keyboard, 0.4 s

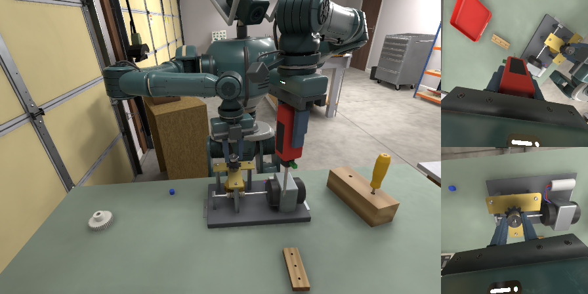R 16 350 562, 1 100 0, 98 -1 18, 29. L 125 206 397, 0 100 -1, -28 1 96, 42. Base. Camera 526, -3 49 87, 100 6 0

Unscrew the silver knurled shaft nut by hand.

R> k1 q44 x29 L> x10
